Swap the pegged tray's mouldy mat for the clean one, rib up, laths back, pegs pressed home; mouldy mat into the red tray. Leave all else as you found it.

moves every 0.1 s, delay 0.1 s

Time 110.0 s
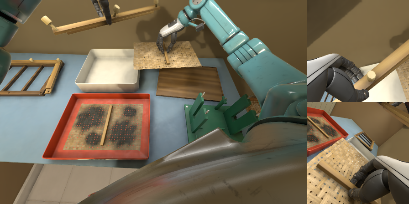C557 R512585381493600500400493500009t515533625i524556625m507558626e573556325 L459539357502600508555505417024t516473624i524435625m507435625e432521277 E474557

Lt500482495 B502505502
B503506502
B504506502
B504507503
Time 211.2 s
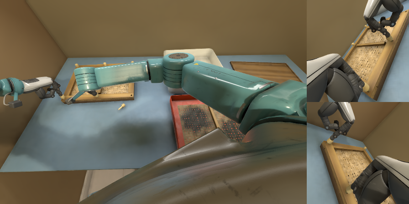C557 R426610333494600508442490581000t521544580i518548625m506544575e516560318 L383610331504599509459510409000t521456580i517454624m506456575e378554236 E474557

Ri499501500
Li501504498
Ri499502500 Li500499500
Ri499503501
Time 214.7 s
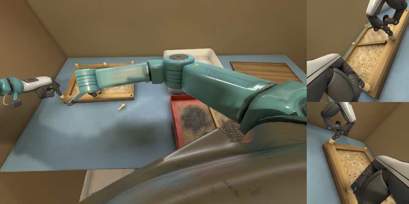C557 R426610332493599508441490580000t521544580i517548625m506544575e517561318 L382610332504599510459511409000t521456580i517451625m506456575e378555237 E474557

R503515504i498509502
R503515504i498508501 L497518496i500502500
R503516504i498508501 L497519496i500501500
Ri498508501
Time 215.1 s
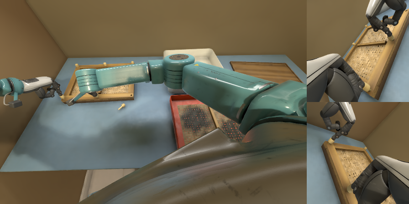C557 R426612333494600508442490581000t521544580i517550625m506544575e517562318 L382610332504599510459511410000t521456580i517451625m506456575e378555237 E474557

R501510502 L497520495
R501511502 L497520495
L497521495
R501512502
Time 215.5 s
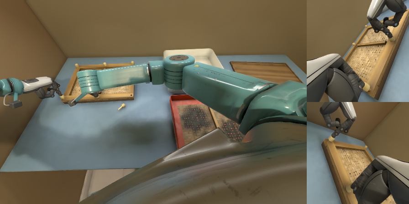C557 R426612333493599508442490580000t521544580i517550625m506544575e517562318 L382610332504599511459512410000t521456580i517451625m506456575e378555237 E474557

R501513502i498508501 L497522495
Li500501499
R501514502 L497523496
L496523495496500501500i500502499
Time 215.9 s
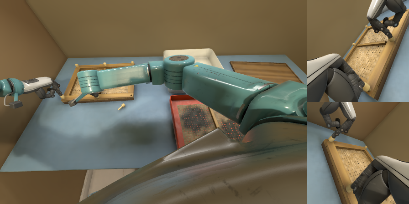C557 R426612333493599508442489580000t521544580i517550625m506544575e517562318 L382610332505599511459512410000t521456580i517450625m506456575e378555237 E474557

R501515502 L496524495i500503499
hold
R502515502i498509501
Li500499500
Li500499500
hold
Li501504498
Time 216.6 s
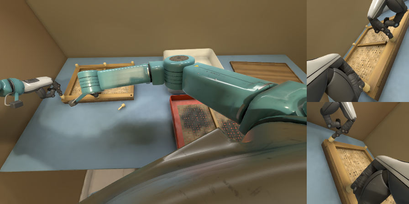C557 R426612333493599508442489580000t521544580i517550625m506544575e517562318 L382610332505599511459512409000t521456580i517450624m506456575e378555237 E474557

Ri498509501 L495524494i501505498
R501514502 Li501507498
Ri498510502 Li500503499
R501513502 Li501509497
L495523493i502509496
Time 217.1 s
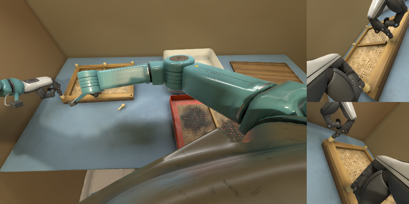C557 R426612333493599508442489580000t521544580i517550625m506544575e517562318 L382610332505599511459512409000t521456580i517451624m506456575e378555237 E474557

R501512502 Li502511496
R501511502 Li501507497
R501510502e499499500 L497513497
Ri498512502 Li500499501
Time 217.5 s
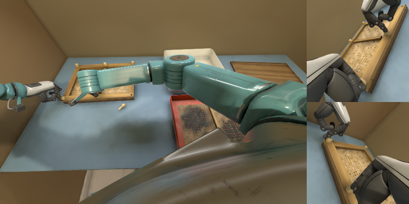C557 R427612333494599508442490581000t521544580i517549625m506544575e517561318 L381615329504600508459509409000t521456580i519463620m506456575e379557236 E474557

R501509501i498512502 Li499497501
R501508501 Li499497501
L499502501i499493502
Li498491503
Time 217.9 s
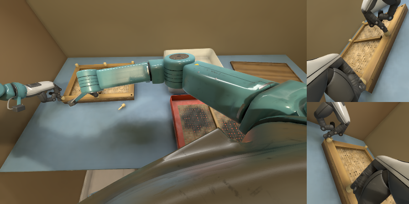C557 R427612333494600508442490581000t521544580i517550625m506544575e517561318 L381615329504600508459508409000t521456580i519461620m506456575e379557236 E474557

hold
L500502501
Li499493503
hold
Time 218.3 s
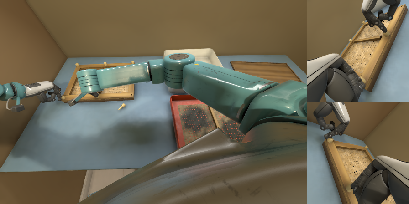C557 R427612333494600508442490581000t521544580i517551626m506544575e517561318 L381615329503600508459509409000t521456580i518457621m506456575e379556236 E474557

R501508501i498509501 Li499498501
Li499496502
R500506501 L500502500i500501500
R499503501 L499499498i500498501
R498500500i499508501 L499493496i499500500e495493495
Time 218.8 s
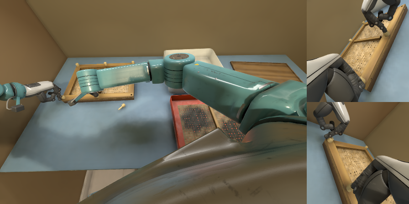C557 R427612333494600507442491581000t521544580i517552626m506544575e517561317 L381615328504600508459508409000t521456580i518456622m506456575e378556235 E474557

R498497496i499507501 L498483496i499498502e493488493
R498497491i499503500 L499475496i499497502e493486493
R500499486i501496499 L501470496i499497502
R501504487i501495499 L501470497
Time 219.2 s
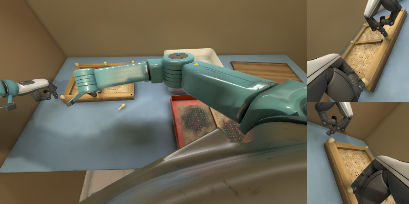C557 R426610330495600507442491581000t521544580i516553626m506544575e516560317 L381607327503600508459508409000t521456580i517453624m506456575e375550232 E474557

R501510493i501496499 L501476498
R500512500 L500484499
R500508505 L500493500
R499503508
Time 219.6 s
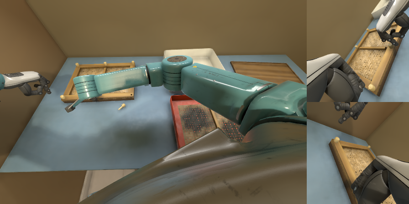C557 R426614328495600507442491581000t521544580i518548625m506544575e516562316 L381597326504600508459508409000t521456580i517454624m506456575e374547231 E474557

R499501509
R499501509
R500501510
R500500510i499504501
